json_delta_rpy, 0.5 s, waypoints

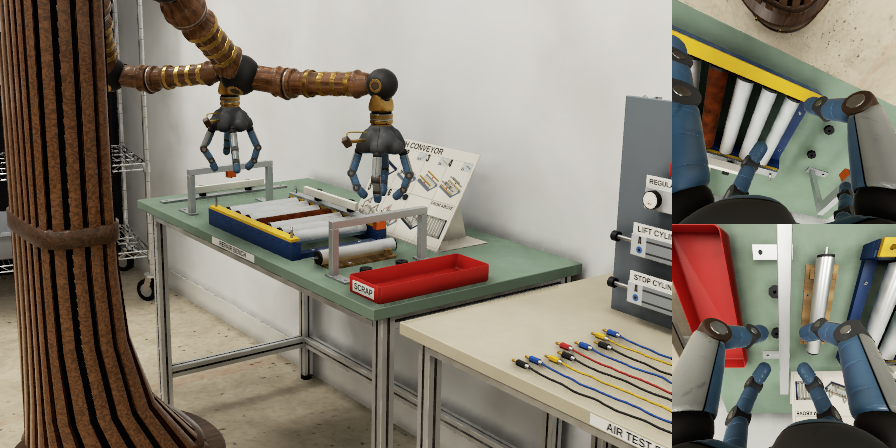R 605 -394 1006, 0 0 -100, 71 71 0, 65, tips 0 -42 179, 42 0 179, 0 42 179, -42 0 179. L 484 199 998, 0 0 -100, -93 37 0, 80, tips 0 50 179, 141 0 162, 0 -49 179, -146 0 158. Base. Camera -933 -2466 1568, 54 80 -24, 83 -56 0

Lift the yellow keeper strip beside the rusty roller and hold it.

{"right": {"position": {"x": -0.2, "y": -0.1, "z": 0.1}, "thumb": {"thumb_x": 0.0, "thumb_y": 0.3, "thumb_z": 0.2}, "index": {"index_x": 0.4, "index_y": 0.0, "index_z": 0.1}, "middle": {"middle_x": 0.1, "middle_y": -0.1, "middle_z": 0.4}, "ring": {"ring_x": -0.4, "ring_y": 0.0, "ring_z": 0.1}}, "left": {"position": {"x": -22.7, "y": -99.6, "z": -65.7}, "rotation": {"roll": -0.1, "pitch": 0.0, "yaw": 16.4}, "index": {"index_x": 5.0, "index_y": 0.0, "index_z": -4.0}, "middle": {"middle_x": 0.0, "middle_y": -0.1, "middle_z": -0.1}, "ring": {"ring_x": 0.3, "ring_y": 0.0, "ring_z": 0.6}}, "base": {"forward": 0.2, "left": -0.1, "turn_left": 0.0}}
